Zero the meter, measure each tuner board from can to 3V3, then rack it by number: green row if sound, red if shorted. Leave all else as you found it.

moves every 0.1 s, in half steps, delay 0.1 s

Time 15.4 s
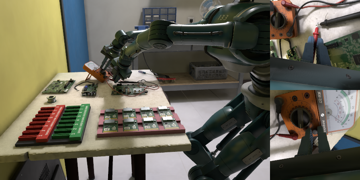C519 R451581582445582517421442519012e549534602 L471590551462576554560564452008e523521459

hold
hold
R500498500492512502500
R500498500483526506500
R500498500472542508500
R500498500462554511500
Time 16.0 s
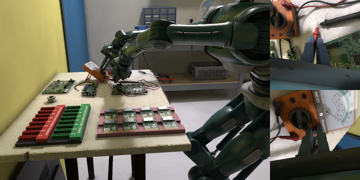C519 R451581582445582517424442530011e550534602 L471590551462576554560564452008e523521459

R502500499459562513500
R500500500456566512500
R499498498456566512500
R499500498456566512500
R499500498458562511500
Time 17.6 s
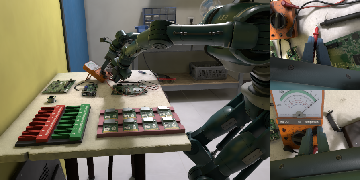C519 R451581582444581517508485599011e550541600 L471590551462576554560564452008e523521459

L499452494498492497500
L500450484498482492500
R500498500500500500510 L502464476499472487500
L500476472500466484500
R503496501 L500486472497464483500
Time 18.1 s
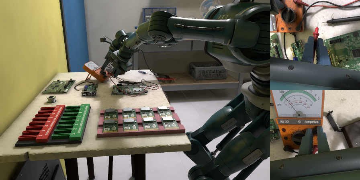C519 R451581582444581517508485599015e550541600 L471581548461578548569560459008e523513458

R512484497 L501490474497466483500
R526468493500500500511 L501490474497466483500
R537462485499502503500 L501490474497466483500
R548470476498504504500 L502490473497466483500
R555494460495506508500 L502490473498466485500
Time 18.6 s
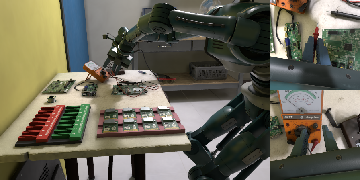C519 R456575580444581517509486599032e553540603 L471578541460585534587547483008e524508458

R560516448493510511500e527512518 L502490473498464485500
R562528440491512512500 L503492475497464483500
R563528439492512514500 L503490475497466483500
R562528440492512514500 L502490476498470485500
R559528443491512512500 L504492479497474488500
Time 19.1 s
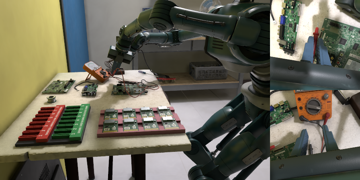C519 R471578566437576517518493598032e560543608 L471575534465592520594533512008e525505459

R547522453493508511500 L502496487498484492500
R533514466495506508500
R517508482498504504500
hold
hold
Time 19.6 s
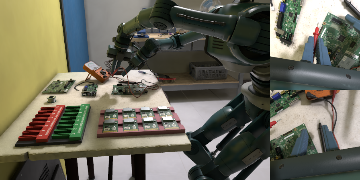C519 R482583555432571518525500597032e562549607 L472574531469594514593528523008e525505459

hold
hold
R500518512500498500486 L502496492500490496500
R499536522 L502494485499478491500
R500544519 L502492480499474487500
R500540507 L504492479499474487500
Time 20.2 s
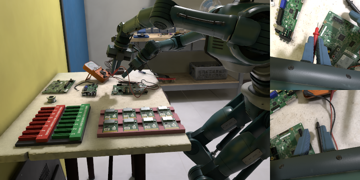C519 R482587557431571518525500597019e564550608 L472574529471595512592525530008e525504459

R500530500 L504492479497472488500
R500522500 L504492479497472488500
R498516501 L504494484497476488500
R500514500 L502494485498480489500
R500508500 L502496492499488494500
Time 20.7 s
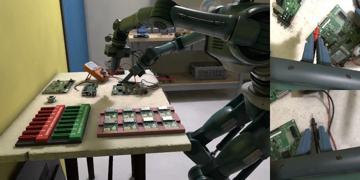C519 R482594558431571517525500597018e565553607 L473572524480598505585515551008e525505460

hold
hold
hold
hold
R500504500499500498482
R500502500
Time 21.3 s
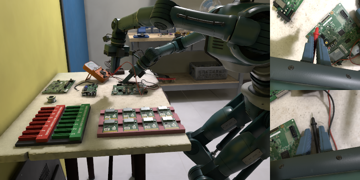C519 R482595558431570518525500597018e566553607 L473571523483598503582513555008e525505461

hold
hold
hold
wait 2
R500472500 L501498478500490496500
R500440500e491472508 L504496456499480491500
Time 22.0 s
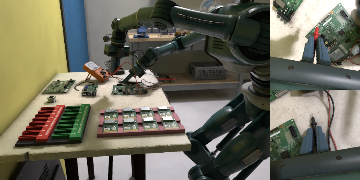C519 R482595558432571517525500597008e565553607 L473571523483598503582513555008e525505461

R500408496503498501500e484462508 L504492441498474489500
R501402486504494500500e477464500 L507494442497474488500
R498420462510484501500e467476487 L506494440498474485500
R494448436517474501500e457486475 L505494439498472485500
R495474421520468502500 L507492438499472487500
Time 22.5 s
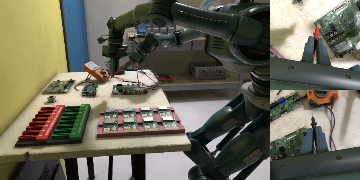C519 R482575555430570516519497598008e561545608 L475570509492600499570506572008e523502450

R495486419520466502500 L507492438497472488500
R497492420520466502500 L507492438496472486500
R497492420520466502500 L505492439498472485500
R497492420519466500500 L508492439499472487500e500488458
R497492418521466499500 L508494439497472488500e502488461
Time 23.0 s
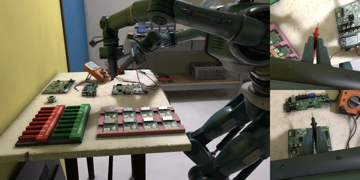C519 R480570534426567507490478597008e549545598 L476568493505600497549500587008e522499439

R497492418522466501500 L506494440496474486500
R498492419520466502500 L505492439498474485500
R497492420519466500500 L505492439499472487500
R498492419519466500500 L508492439497472488500
R498494419520466502500 L508492439496472486500
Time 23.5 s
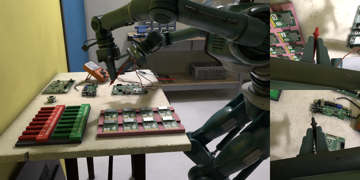C519 R480568512425567496461461584008e539542585 L478566476518598499525497597008e522498427

R498494419520466502500 L506492440498472485500
R498492419520466502500 L503492440499472487500
R498492419520466502500e474474445 L506492440497472488500
R498494419519466500500e476470444 L506492440497472488500
R498494419519466500500 L507492442498474485500
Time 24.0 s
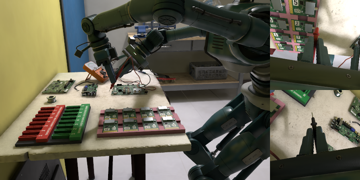C519 R479567490427567486439447559008e531537571 L479564460530595503499497600008e524498417

R499494421520466502500 L504492441498474485500
R499494421520466502500 L504492441497472488500
R501494420522466501500 L506494440497472488500
R500494418519466500500 L507496442499472487500
R499494421519466500500 L505504443499474487500e508506474
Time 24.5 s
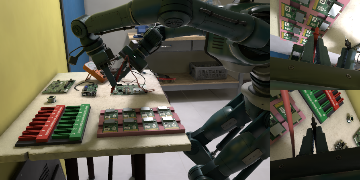C519 R478565469433570477426438527008e527531555 L481562445539591510474501596008e526499407

R499500421520466502500 L505514446497474488500
R500512423520468502500 L504526453498478489500
R502528429517470501500 L502538461498482489500
R500548446513476502500 L501548471499486494500e500538481
R500566465507484500500 L500552481498492497500e499540487
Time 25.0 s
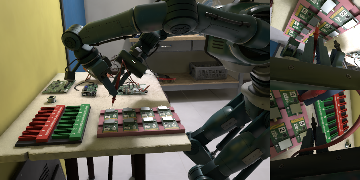C519 R478567448440574471424436493008e527527537 L482567431546587519454505588008e528503401

R499566482504492500500 L501550490499496498500
R500556496 L499542498
R502532499 L500526500
hold
R500500500
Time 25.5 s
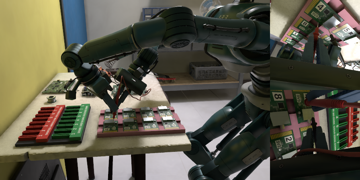C519 R478582444442576470425436484008e528533532 L482578429547586520450507586008e527511400

hold
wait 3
R499500503
hold
hold
hold
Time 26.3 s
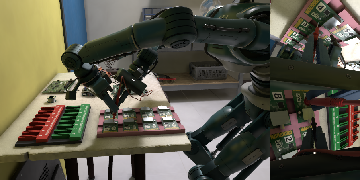C519 R478582444442576470425436484008e528533532 L482578429547586520450507586008e527511400

hold
Le500510496
Le501520490
Le503522489
Le503526489
hold
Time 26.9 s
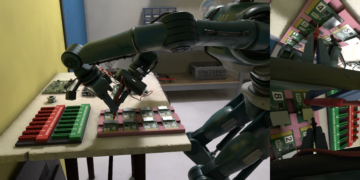C519 R478582444442576470425436484008e528533532 L482578429547586520450507586008e527514398

hold
hold
R495510503 L502510503
R492520507 L504518507
R492524507 L503522505
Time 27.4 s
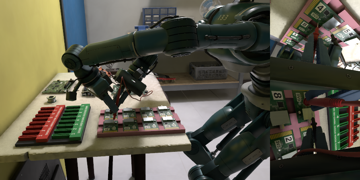C519 R477583444442576470425436484008e528534532 L483579429547586520450507586008e528516397

R496520505 L501518502
hold
R500504500
hold
hold
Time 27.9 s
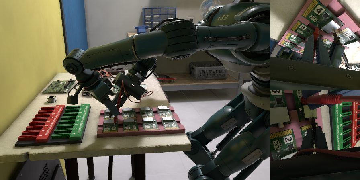C519 R476586445442575470425436484008e529536533 L483582430547586520450507586008e527518398

hold
hold
hold
hold
hold
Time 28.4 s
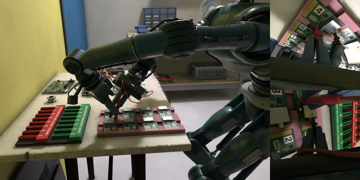C519 R476586445442575470425436484008e529536533 L483582430547586520450507586008e527518398

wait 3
R500480500 L501482502
R500464507 L501464509
R497466537 L497466537
R495484569 L495484569
R490498588 L492496587
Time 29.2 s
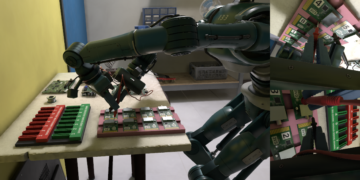C519 R476581448442576470425436484008e527533536 L483577433546586520450507586008e527516398

R492502587 L493500588
R495506569 L496506570
R496510544 L497510546
R498518520 L498516520
R500522507 L500522507
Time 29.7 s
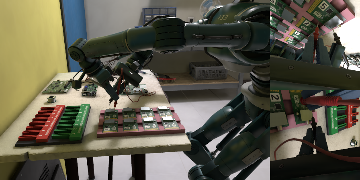C519 R475581467442576470425436484008e527533555 L481577452547586520450507586008e522517409

R499524503 L500524500
R498520501 L500520500
R500512500 L500512500
hold
hold
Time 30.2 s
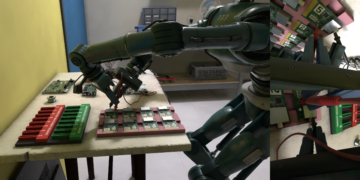C519 R474586468441575470425436484008e527535555 L481582453547586520450507586008e522519411

hold
hold
hold
hold
hold
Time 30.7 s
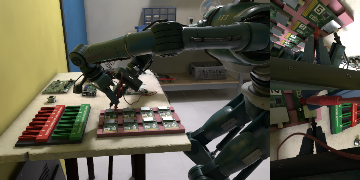C519 R475586468441575470425435485008e528535555 L481582453547586520450507586008e522519411

hold
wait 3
R514492501 L513492499
R530482503 L529482501
R552482506 L553482503
R570492507 L571492506
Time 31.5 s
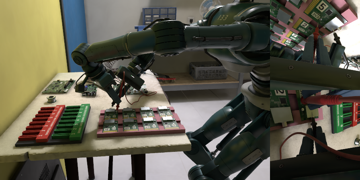C519 R478585468442576470425436484008e527535556 L484580453547586520450507586008e523517407

R567502506 L566502505
R550506505 L549506503
R527514502 L526512501
R509518499 L510516501
R502514499 L502514499
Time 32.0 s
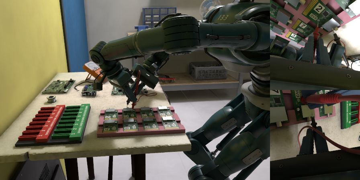C519 R492585470442576470425436484008e528536560 L498581454546586520450507586008e528515396

L500506500
hold
hold
hold
hold
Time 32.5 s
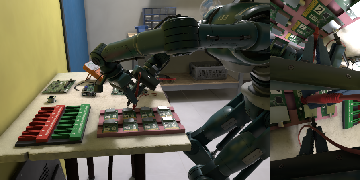C519 R492586470441575470425436485008e528537560 L498582454547586520450507586008e528516396

hold
hold
hold
hold
hold
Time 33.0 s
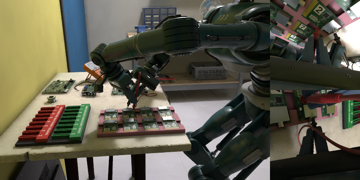C519 R492586470441575470425436485008e528537560 L498582454547586520450507586008e528516396

hold
R502482499 L499482498
R502464492 L500464493
R503464463 L503466463
R505484431 L506486433
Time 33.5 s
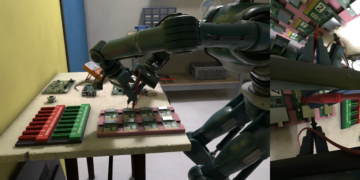C519 R492584469442576470425436484008e528535559 L498580454547586520450507586008e529514395

R506496413 L507498412
R507500412 L508500413
R507504430 L505504431
R505510455 L503510454
R501516478 L503516477
